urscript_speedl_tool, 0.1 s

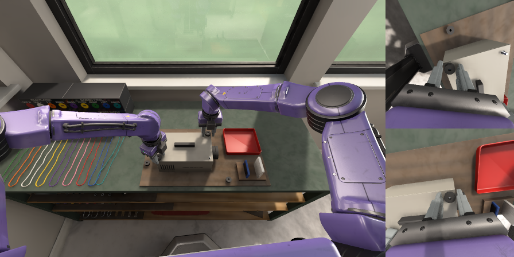R 71 598 449, 0 100 0, 100 0 5, 34. L -142 598 327, 0 100 0, 46 0 89, 34. Base. Head -6 52. Camera 727, 0 78 62, 100 0 0

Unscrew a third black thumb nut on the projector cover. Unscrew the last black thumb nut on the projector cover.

speedl(in_tool([0.000, 0.000, 0.000, 0.00, 0.01, 2.09]), a=5) # right
rq_move(162) # right
speedl(in_tool([0.005, -0.001, 0.002, 0.00, 0.00, 2.09]), a=5) # left
rq_move(162) # left
set_base([0.000, 0.000, 0.00])
set_head([0.00, 0.00])
